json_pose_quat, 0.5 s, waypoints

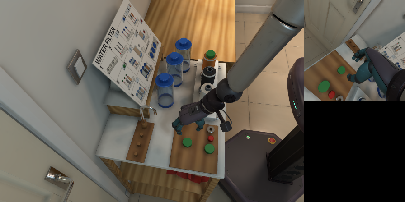R 486 173 136, -1 0 -100, 97 26 -1, 54, tips 15 13 124, 24 81 125, 6 81 125, -10 40 66, -21 39 60. Base. Camera 484 546 868, 19 -54 -82, -98 -20 -9
{"arm": {"position": [0.486, 0.173, 0.136], "rotation": [0.002, -0.609, -0.793, 0.004], "gripper": 0.054, "thumb": [0.015, 0.013, 0.124], "index": [0.024, 0.081, 0.125], "middle": [0.006, 0.081, 0.125], "ring": [-0.010, 0.040, 0.066], "little": [-0.021, 0.039, 0.060]}, "base": [0.000, 0.000, 0.000]}

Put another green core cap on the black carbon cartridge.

{"arm": {"position": [0.487, 0.176, 0.062], "rotation": [0.002, -0.610, -0.792, 0.000], "thumb": [0.015, 0.012, 0.124], "ring": [-0.010, 0.040, 0.065]}}
